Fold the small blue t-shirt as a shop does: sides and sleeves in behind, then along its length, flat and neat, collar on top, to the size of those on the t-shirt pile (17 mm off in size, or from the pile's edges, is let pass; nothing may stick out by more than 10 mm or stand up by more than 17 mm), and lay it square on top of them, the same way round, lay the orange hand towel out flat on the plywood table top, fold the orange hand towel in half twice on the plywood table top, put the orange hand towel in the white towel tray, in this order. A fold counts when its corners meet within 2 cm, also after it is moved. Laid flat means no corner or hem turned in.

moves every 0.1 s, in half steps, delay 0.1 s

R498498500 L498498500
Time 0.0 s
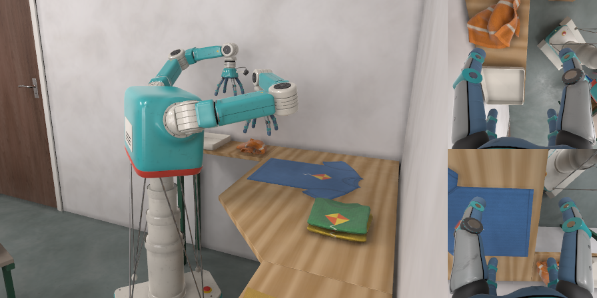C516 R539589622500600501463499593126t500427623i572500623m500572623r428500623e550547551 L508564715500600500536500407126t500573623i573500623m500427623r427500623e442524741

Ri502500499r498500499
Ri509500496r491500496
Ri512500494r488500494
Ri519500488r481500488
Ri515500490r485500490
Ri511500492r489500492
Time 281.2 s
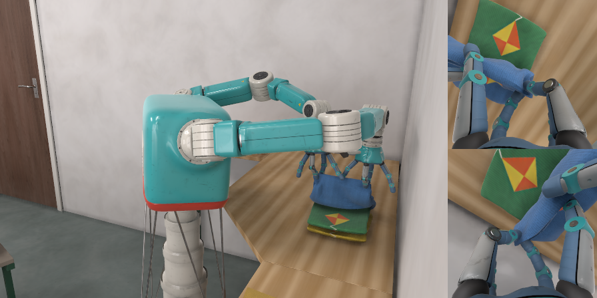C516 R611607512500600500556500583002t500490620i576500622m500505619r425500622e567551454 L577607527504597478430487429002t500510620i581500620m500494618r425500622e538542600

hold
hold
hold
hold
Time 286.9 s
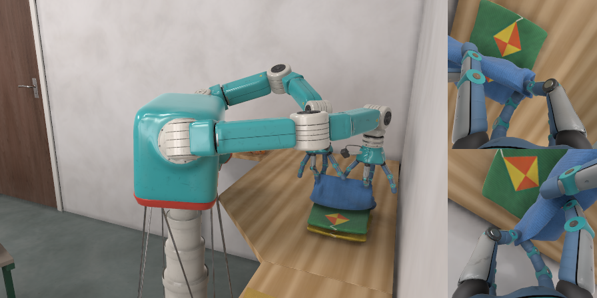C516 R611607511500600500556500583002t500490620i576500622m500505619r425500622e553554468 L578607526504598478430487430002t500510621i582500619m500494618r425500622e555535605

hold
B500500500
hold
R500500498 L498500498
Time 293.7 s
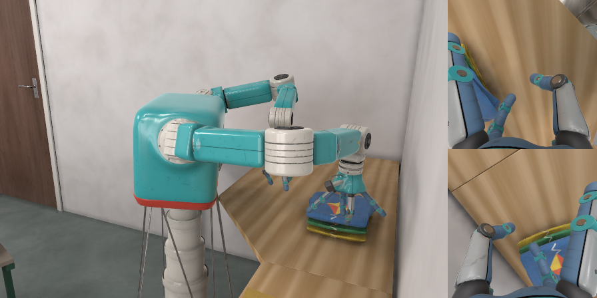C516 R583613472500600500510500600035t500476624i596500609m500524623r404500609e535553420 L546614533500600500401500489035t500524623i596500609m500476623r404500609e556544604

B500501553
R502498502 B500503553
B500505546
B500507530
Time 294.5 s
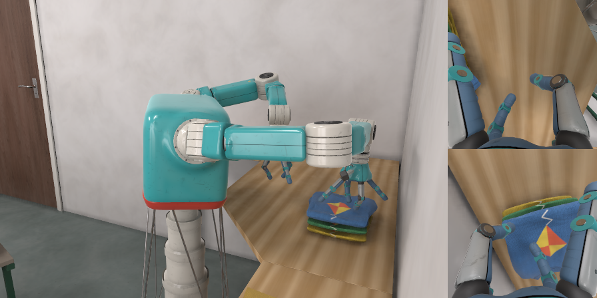C516 R594613492499600500491500600035t500476624i596500609m500524623r404500609e555553432 L546613546500600500404500471035t500524623i596500609m500476623r404500609e544544617

hold
hold
hold
R504496506500502500500 L504498502500492502500 B500500500
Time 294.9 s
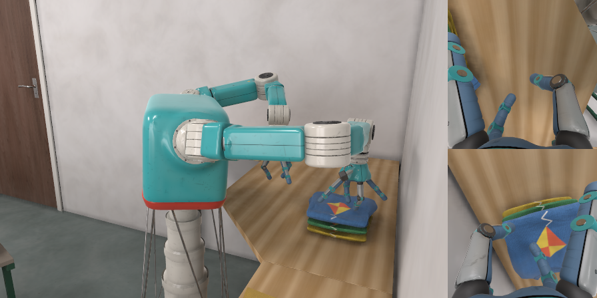C516 R593613492500600500491500600035t500476624i596500609m500524623r404500609e554553431 L545613546500600500404500471035t500524623i596500609m500476623r404500609e544544617

R509498515500504500500m500499500 L514498505498482502500
R515498523500506500500 L522498509496472504500
R522498527500506500500 L527498512496468506500m500501500
R524498531500506500500 L531498512496466506500
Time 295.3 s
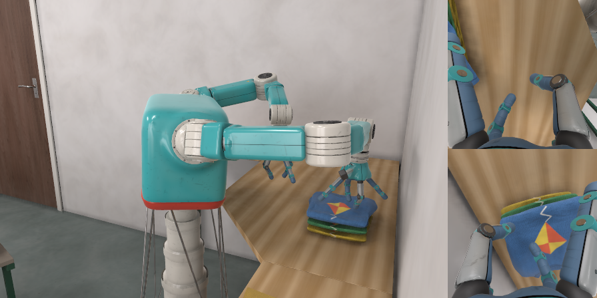C516 R595613495500600500494500600034t500476624i596500609m500524623r404500609e556553434 L548613547499600498409498459035t500524623i596500609m500476623r404500609e544545619

R522498531500506498500t500501500m500499500 L529498512496466504500t500499500
R522498531500506498500 L529498512496466504500
R522500531500506500500t500502499 L529500510496468506500
R520500531500506500500m500499500 L529500510496470506500
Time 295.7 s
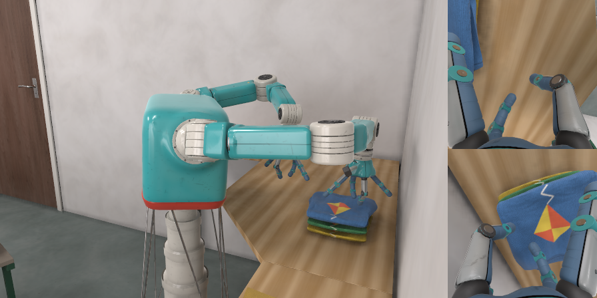C516 R601614502500600500498500600033t500477624i596500609m500523623r404500609e560555442 L555614549496600494422493438033t500523623i596500609m500477623r404500609e544546622

R520500531500506500500t500502499 L529500510498472504500m500501500
R520498531500506500500t500501500m500499500 L529500510498472502500
R520500531t500499500 L529500510496474504500
R518500531500504498500t500503499i499500501m500494498r501500501 L529502510496476504500
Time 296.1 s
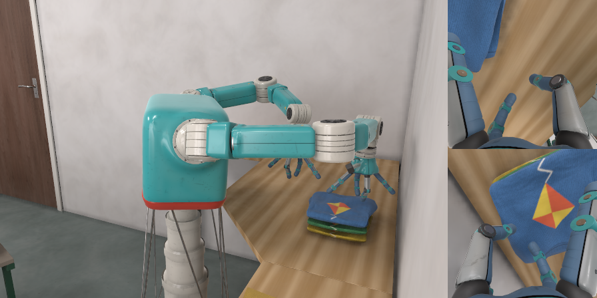C516 R606614509499600500503500600030t500479623i596500609m500522623r404500609e564556452 L563614551494599490440488421032t500523623i596500609m500477623r404500609e544549625

R518500531500504498500t500500501i500500499m500499500r500500499 L528502508496478502500t500499500
R518500531t500504499i499500501m500495498r501500501 L528500508496478502500
R518502531500502500500t500499501i501500499m500501501r499500499 L529500510496480504500
R518502533 L530502508496482502500
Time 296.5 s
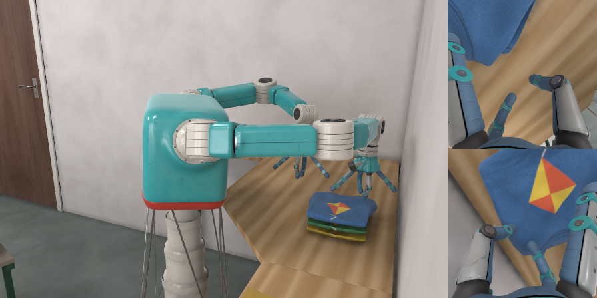C516 R610615515500600500505500600026t500480623i595500610m500519622r405500609e565557459 L568615553494599486453485413031t500522623i596500609m500478623r404500609e544550626

R518502531500502500500t500499501 L530502506498484502500t500498499m500502499
R516502531 L528502506498484502500t500499500m500501500
R516502531 L530504506496486502500
R516506531500500498500r498500498 L532508500496486502500
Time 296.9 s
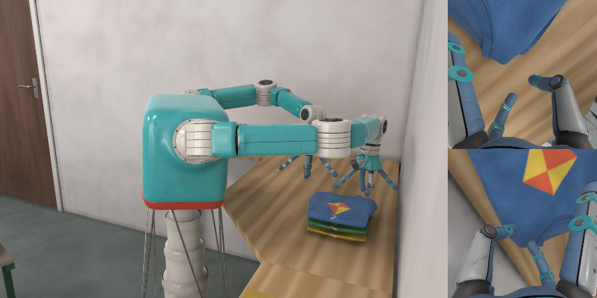C516 R615616523499600500507500600027t500480624i595500610m500520623r405500610e567559471 L576616554494598482466481408029t500521623i596500609m500479623r404500609e544553626

R516510531 L532510494496488500500
R516514531 L535512488498490500500
R514514531 L535514486498492500500
R511512525 L529514486498494500500
